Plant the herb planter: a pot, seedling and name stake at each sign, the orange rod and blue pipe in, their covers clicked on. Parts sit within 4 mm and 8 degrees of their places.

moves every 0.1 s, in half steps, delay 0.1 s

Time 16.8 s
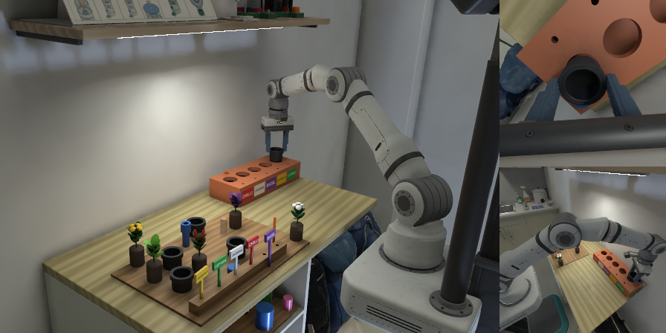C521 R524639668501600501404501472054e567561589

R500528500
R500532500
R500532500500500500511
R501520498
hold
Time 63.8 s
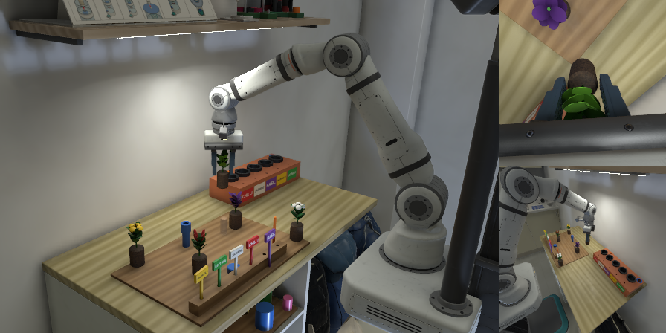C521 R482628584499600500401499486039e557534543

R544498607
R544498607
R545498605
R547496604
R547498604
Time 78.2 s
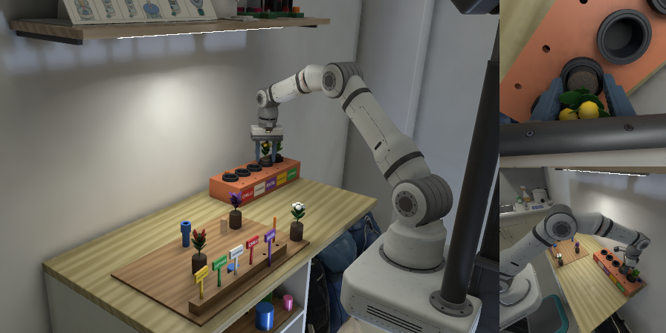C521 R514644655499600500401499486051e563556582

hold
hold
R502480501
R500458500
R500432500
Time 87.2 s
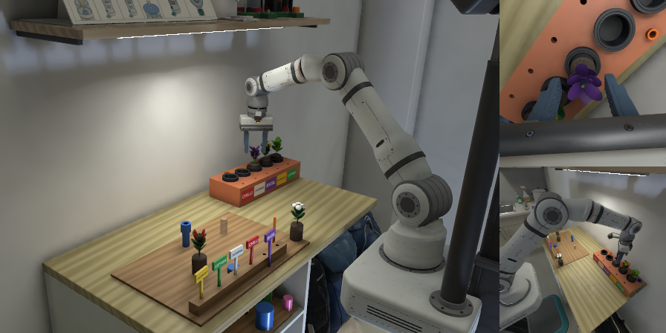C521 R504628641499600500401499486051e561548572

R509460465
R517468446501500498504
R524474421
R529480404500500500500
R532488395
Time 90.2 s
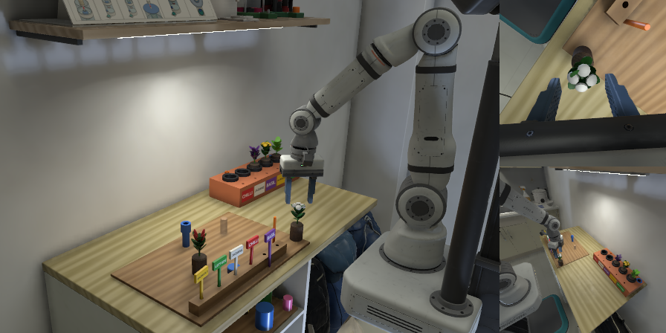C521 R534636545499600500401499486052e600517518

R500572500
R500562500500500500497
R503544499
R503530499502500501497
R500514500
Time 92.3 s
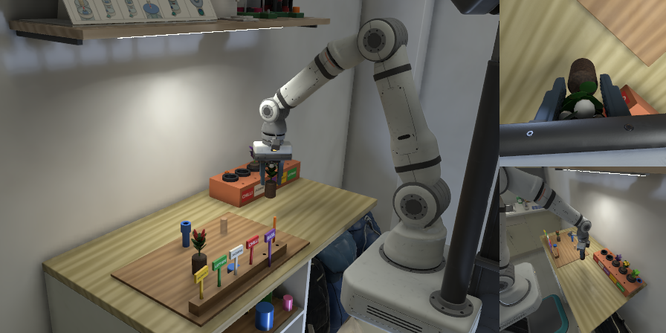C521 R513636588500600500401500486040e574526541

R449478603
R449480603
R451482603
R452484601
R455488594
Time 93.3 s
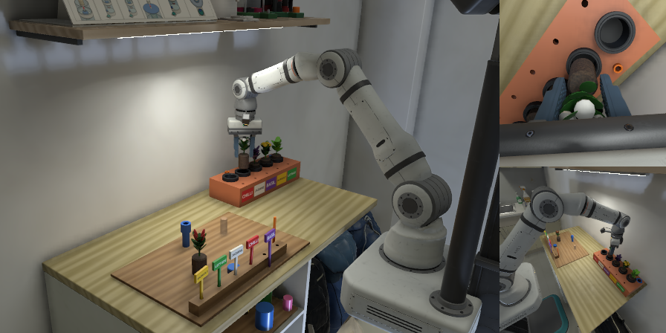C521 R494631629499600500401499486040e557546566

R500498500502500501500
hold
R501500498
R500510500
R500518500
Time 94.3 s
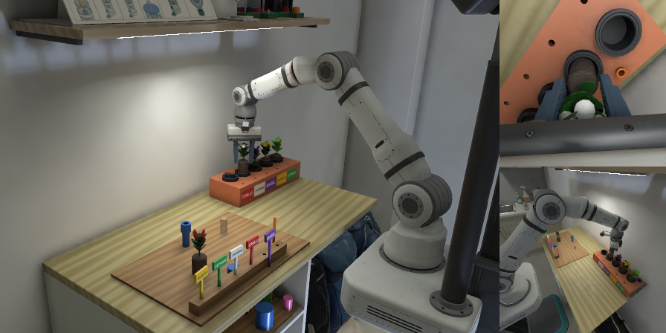C521 R494640629499600501401499486040e555549568

R501532498500500500510
R501520498
hold
hold
hold
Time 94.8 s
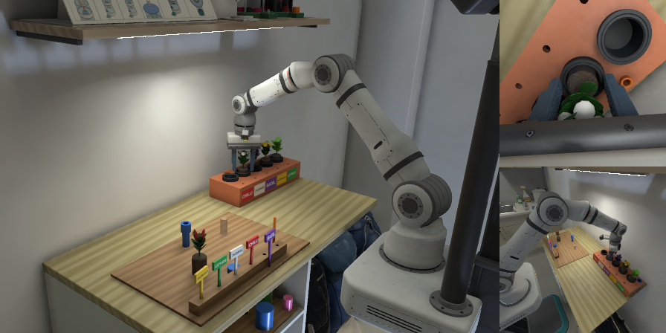C521 R494644629499600501401499486050e554550568

hold
R500480500
R500456500
R500430500
R500418500
R498424495
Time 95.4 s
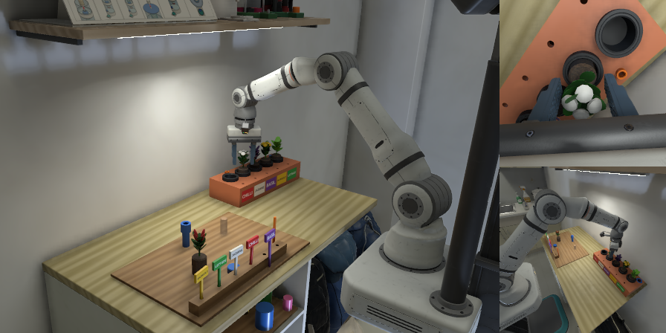C521 R494634629499600501401499486050e557546566

R498442484
R495456468
R491464451500500500504
R488470427
R484476408
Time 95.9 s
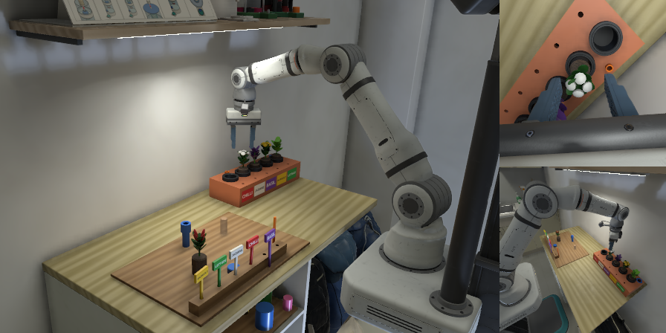C521 R492620621499600501401499486050e559540558

R482484397
R482490392
R481496390
R481500390
R483504390498500499500
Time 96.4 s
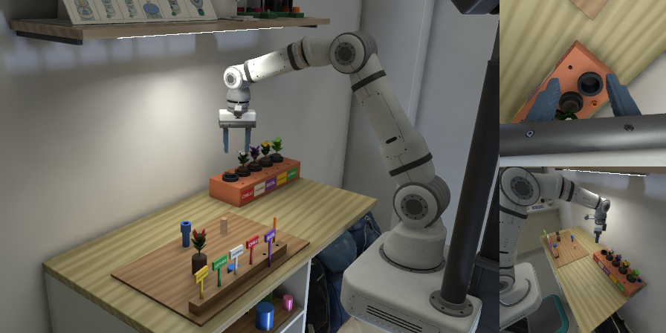C521 R487618594499600501401499486054e562532543

R482504392
R480506391
R481508390
R481510390
R482510392
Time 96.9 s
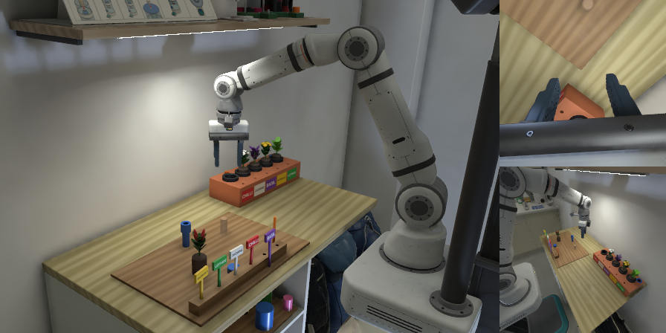C521 R483619568499600501401500486054e563529534

R482512392
R482512392
R480510391
R480512391
R480514391
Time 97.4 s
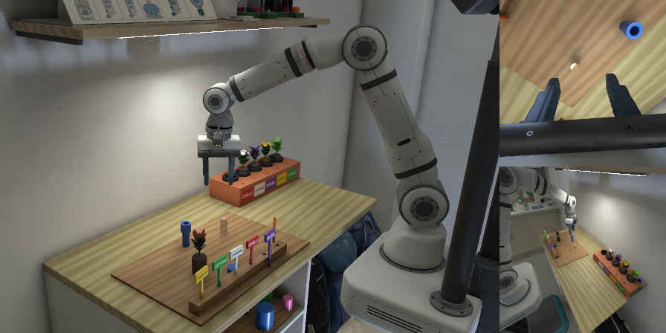C521 R478622539500600501401500486054e562527524

R482516392
R482516392
R481518394
R483520401
R486522415497500501500
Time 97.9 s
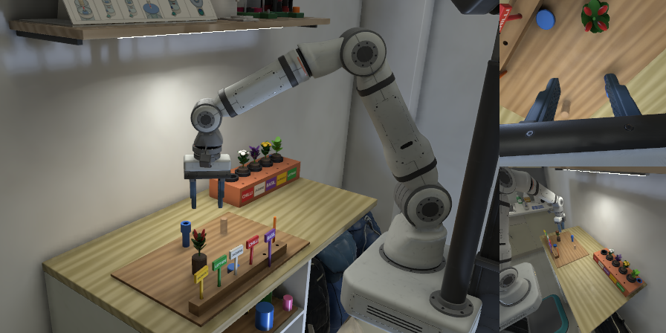C521 R473626511500600501401500486054e557530514

R491520441
R495518464
R498512484
hold
hold
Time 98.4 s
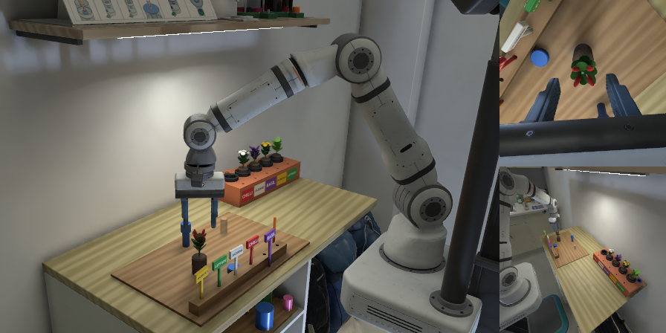C521 R471631497499600500401499486054e553532508

hold
hold
R500514500500500500497
R498534499
R498558499
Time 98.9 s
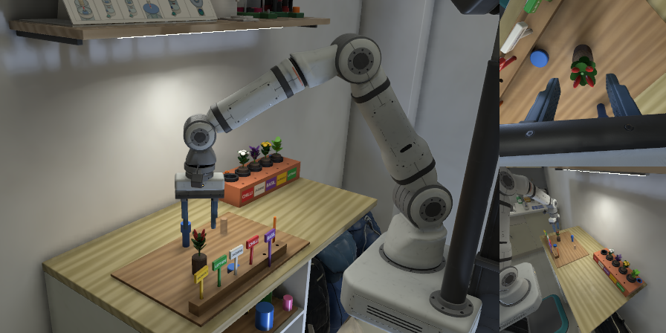C521 R471633497499600499401499486054e552533508

R500574500500500500497
R502574501
R502564501500500500497
R500544500
R500530500500500500497
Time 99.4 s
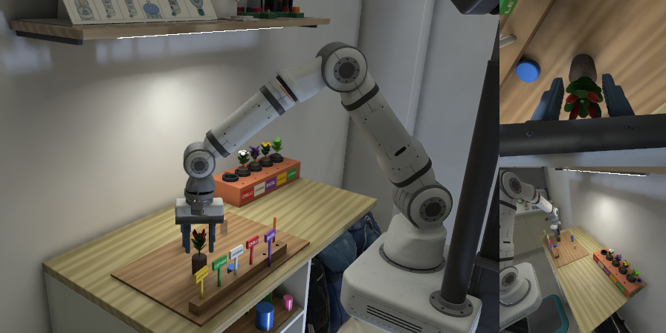C521 R471649497499600499401499486045e546537508

R500514500
R502504501500500500497
hold
hold
hold
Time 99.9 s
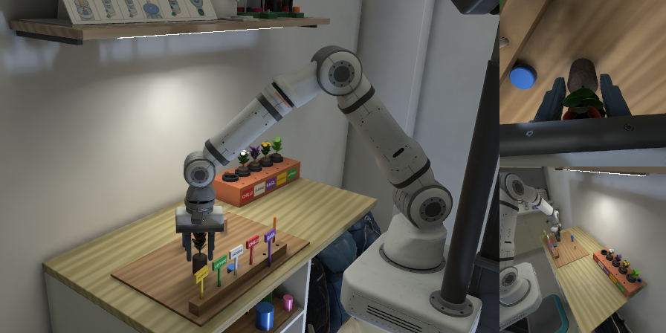C521 R471653497499600499401499486040e544539507

R499488502
R501476509
R502466527
R505464547
R508464574
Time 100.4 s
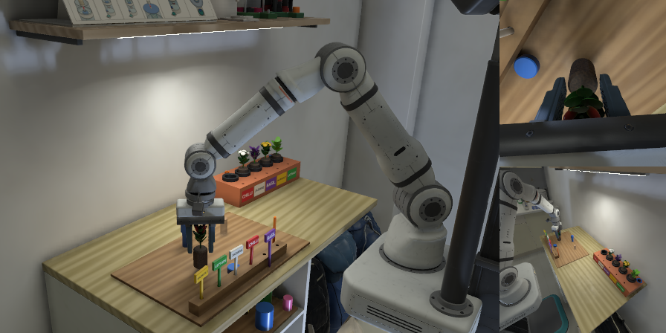C521 R471647502499600499401499486039e547536510

R509466592
R511468603
R513472606
R513476606
R512478608
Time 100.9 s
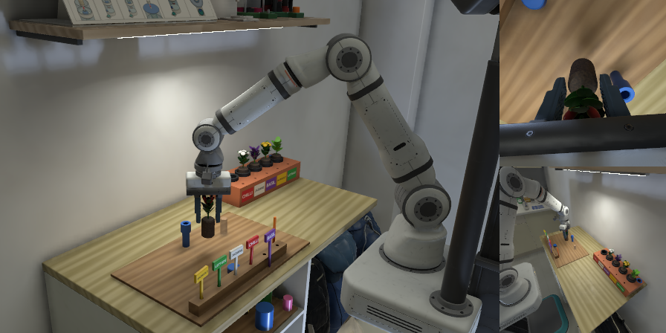C521 R474640526499600499401499486039e552533519

R512480608
R512482608
R512482608
R512484608
R512484608
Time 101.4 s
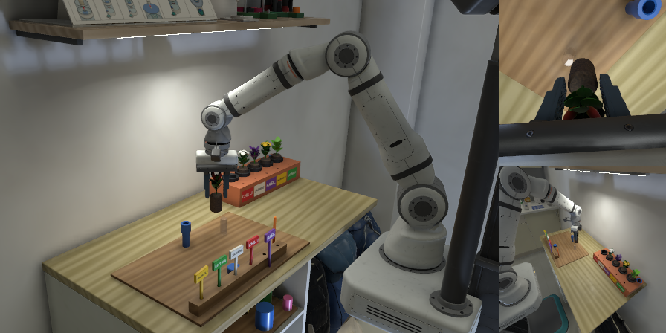C521 R477635557499600499401499486039e555533532

R512486608
R512486608
R512488608
R512488608
R512490608
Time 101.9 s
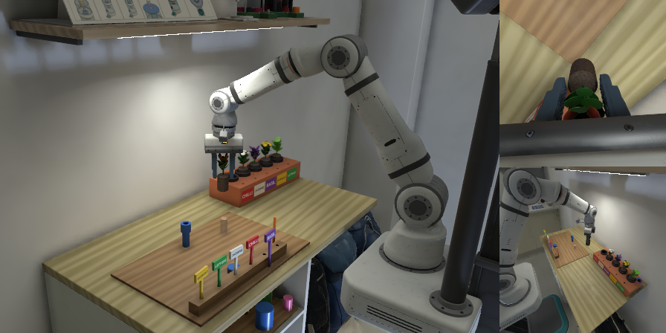C521 R480631585499600499401499486039e555536544

R512490608
R513492606
R511496599
R510502585
R507508560
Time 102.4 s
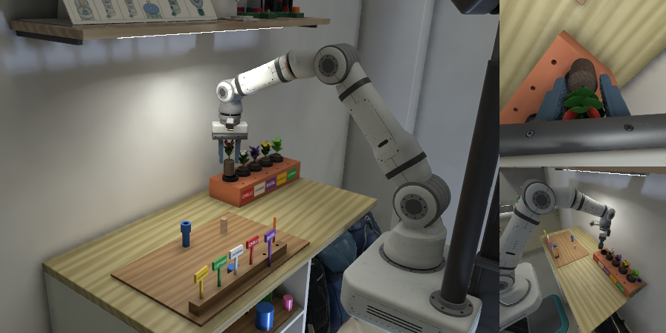C521 R483630609499600499401499486039e553542555

R505510536
R502508516
hold
hold
hold
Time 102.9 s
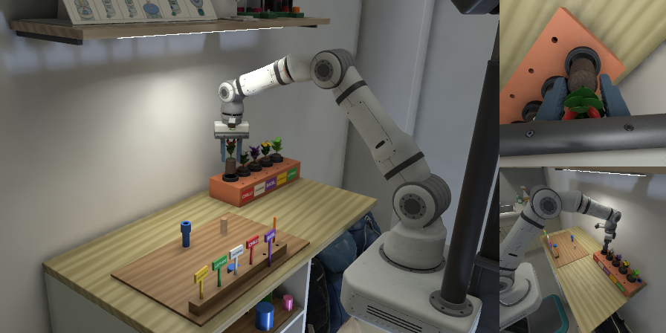C521 R484632616499600500401499486039e552546561

hold
R500508500
R500518500503500499500
R500522500
R498520499
R500526500
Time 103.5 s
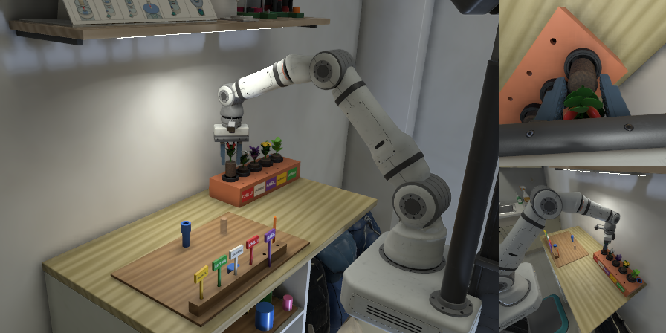C521 R483635616500600501401500486039e551547561

R502536501
R502540501
R500534500500500500511
R500518500
R501506498
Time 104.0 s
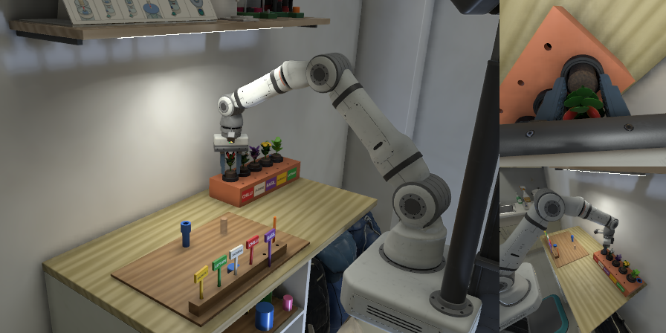C521 R483644616500600501401500486044e550549562

hold
hold
R500500500
hold
hold
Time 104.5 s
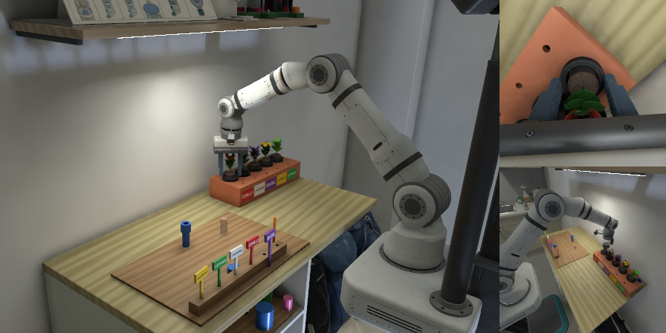C521 R483644616500600501401500486050e550549562

R500480500
R500456500
R500432500
R500420500
R503430493
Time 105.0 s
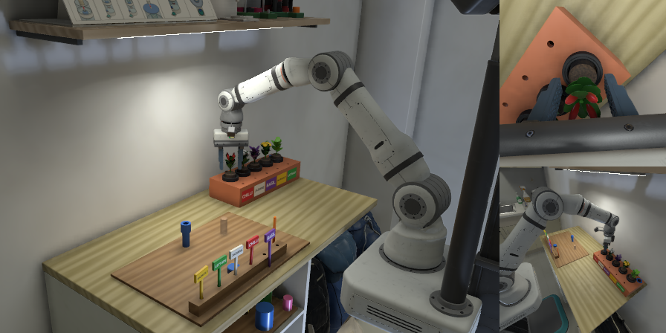C521 R483636616500600501401500486050e551547561

R505446482500502500500
R510462463498506499500
R515468446498510499472
R522474423500514500500
R527480403500518500500
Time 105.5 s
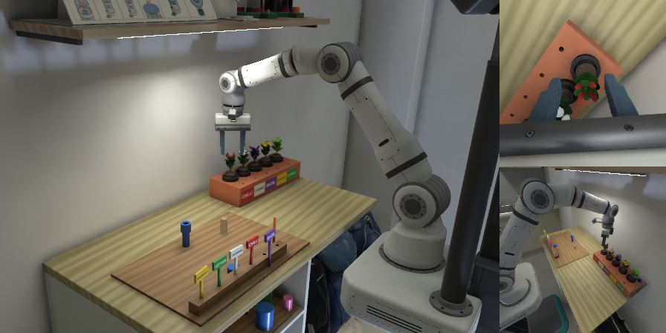C521 R486622607500600500400500492044e558537552

R531488394500520500500
R529496391500520500500
R529500391498520499500
R529502391497522501500
R531506392497522501500
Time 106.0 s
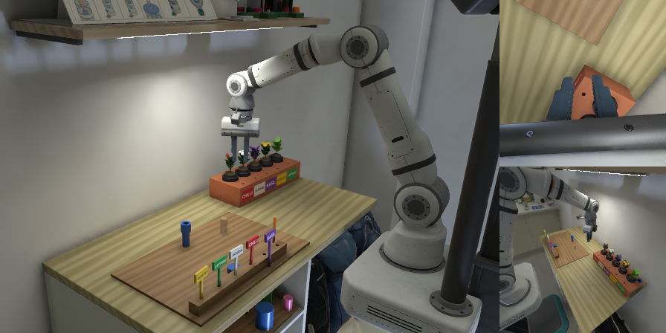C521 R493620582500600501400500508022e567528539

R531508392500520500500
R529510393500520500500
R529510393498520499500
R531512392498520499500
R529514391498520499500
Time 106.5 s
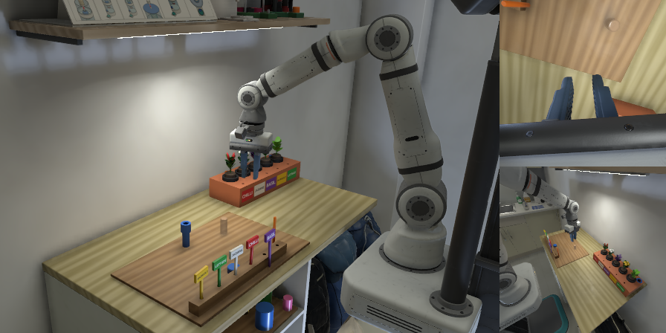C521 R501623551500600500404499528022e580521524

R529514393498520499500
R528516395500520500500
R531520394500520500500
R530524396497520501500
R525528407497518501500
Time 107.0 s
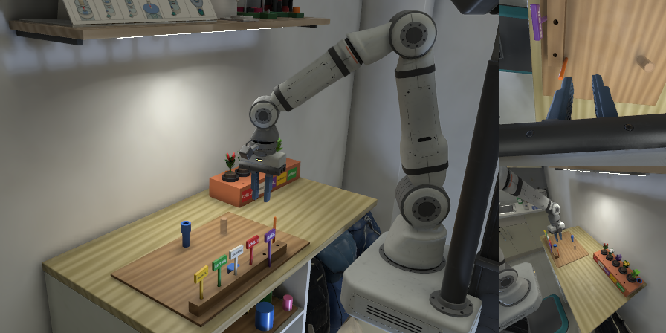C521 R509628523500600501411499545022e587519516

R520532420498516499500
R513530445498510499500
R508526469
R504516489
R501506496500500500500
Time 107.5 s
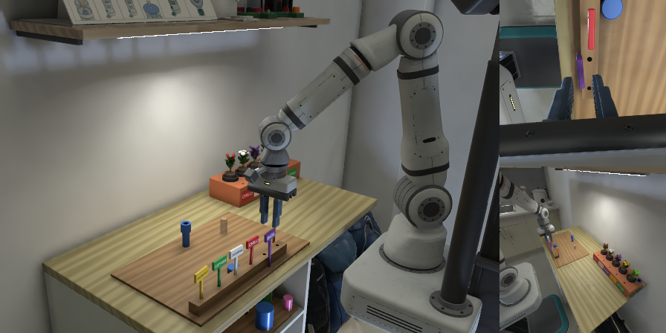C521 R514635508500600500415500553022e585519514

hold
hold
R500504500497500497500
R500510500496500494500
R500522500496500494500
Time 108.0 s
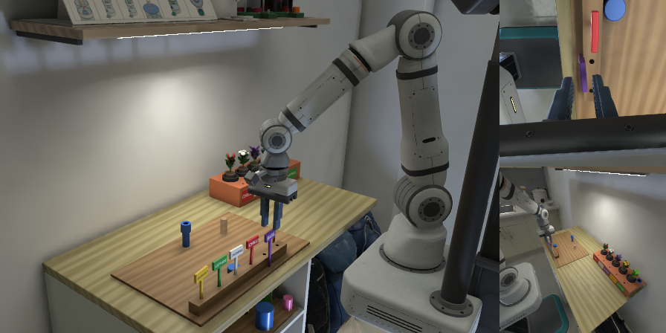C521 R514636508501600499416502554022e584519514

R500532500496500494500
R500532500
R500524500
R502512501
hold
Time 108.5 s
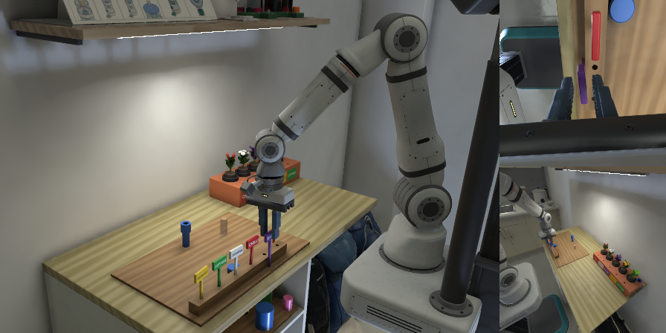C521 R514643508504600496416506553022e578521514

R500500500
R500500500500500500484
hold
hold
hold
